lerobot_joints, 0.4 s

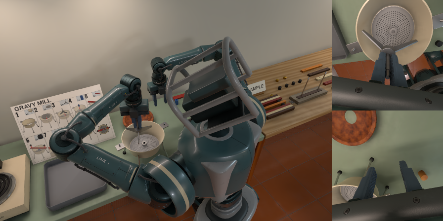R joints 120 37 -112 101 -67 82 -100, 453 -154 201, 1 1 -100, -37 -93 -1, 44. L joints 109 27 -84 108 -69 98 -140, 370 59 249, 0 0 -100, -69 -73 0, 10. Torso joints 400. Base. Camera -227 455 925, 55 -52 -65, -71 -70 -4
{"right_j1.pos": 120.3, "right_j2.pos": 36.7, "right_j3.pos": -112.3, "right_j4.pos": 101.2, "right_j5.pos": -67.2, "right_j6.pos": 82.2, "right_j7.pos": -99.8, "right_grip.pos": 40, "left_j1.pos": 108.7, "left_j2.pos": 27.0, "left_j3.pos": -84.2, "left_j4.pos": 108.5, "left_j5.pos": -69.4, "left_j6.pos": 97.8, "left_j7.pos": -139.5, "left_grip.pos": 9, "t1.pos": 400.0, "forward.pos": 0.0, "left.pos": 0.0, "turn_left.pos": 0.0}

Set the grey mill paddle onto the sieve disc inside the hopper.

{"right_j1.pos": 116.9, "right_j2.pos": 45.5, "right_j3.pos": -116.7, "right_j4.pos": 95.4, "right_j5.pos": -72.3, "right_j6.pos": 81.4, "right_j7.pos": -113.7, "right_grip.pos": 40, "left_j1.pos": 106.7, "left_j2.pos": 22.5, "left_j3.pos": -85.9, "left_j4.pos": 105.0, "left_j5.pos": -72.5, "left_j6.pos": 95.5, "left_j7.pos": -139.4, "left_grip.pos": 6, "t1.pos": 400.3, "forward.pos": -0.1, "left.pos": 0.0, "turn_left.pos": 0.0}
